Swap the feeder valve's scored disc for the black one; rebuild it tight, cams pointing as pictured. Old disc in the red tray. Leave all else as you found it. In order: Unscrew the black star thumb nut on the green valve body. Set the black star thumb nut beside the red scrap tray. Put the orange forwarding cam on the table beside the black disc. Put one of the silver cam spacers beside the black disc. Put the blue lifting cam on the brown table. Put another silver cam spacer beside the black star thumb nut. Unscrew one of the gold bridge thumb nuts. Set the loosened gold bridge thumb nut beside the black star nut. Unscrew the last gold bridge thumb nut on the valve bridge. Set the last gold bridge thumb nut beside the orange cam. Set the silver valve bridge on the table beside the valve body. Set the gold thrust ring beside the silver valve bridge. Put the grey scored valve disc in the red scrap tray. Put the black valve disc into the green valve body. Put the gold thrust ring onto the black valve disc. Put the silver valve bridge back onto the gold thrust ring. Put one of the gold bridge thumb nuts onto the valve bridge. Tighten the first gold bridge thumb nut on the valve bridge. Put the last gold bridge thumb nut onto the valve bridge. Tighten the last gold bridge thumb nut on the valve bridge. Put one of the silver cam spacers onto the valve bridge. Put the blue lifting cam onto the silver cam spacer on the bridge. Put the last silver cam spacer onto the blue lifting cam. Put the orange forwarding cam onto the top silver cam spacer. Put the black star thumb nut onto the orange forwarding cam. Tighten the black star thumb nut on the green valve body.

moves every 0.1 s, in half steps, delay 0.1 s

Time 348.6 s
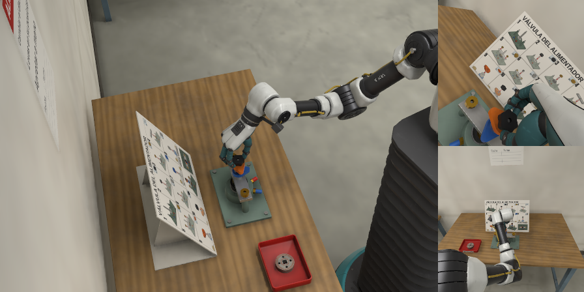C548 R501842550500600500406500467029t514525624i525570625m506568625r490541558l478541552e591826585

R501494496502616500500t506529490i497484496m500486495r500501499l500501499
R501494496502618500500t505528490m500487495
R501494496502616500500r499501499
R499494496502618500500t505527491i497485496m500488495r499501499
R500494498502618500500
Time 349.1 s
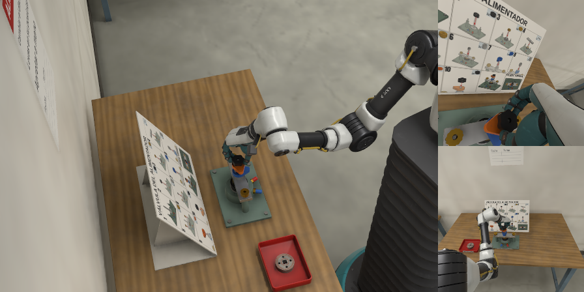C548 R501842550500600499421501561029t514525624i524569625m506568625r490542556l478542551e590827557

R500494498502608500500t506526492i498486496m500489496r500502499
R502494498502594500500i498487496
R502494500502566500500t510526492
R504494499502534500500t513525492i498489497
hold
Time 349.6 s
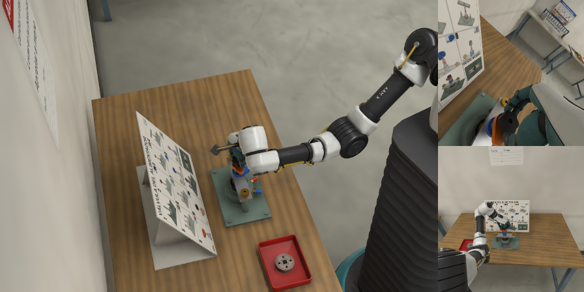C548 R500842549500600500475500597028t508525623i524567625m507569625r490543556l478542551e581817547

Rt516525492
hold
Rt511518496i498492498m499492497
Rt502505499i499498499m500498499
Rt499499500i500501500m500501500
Rt499497500i500503500m500504500
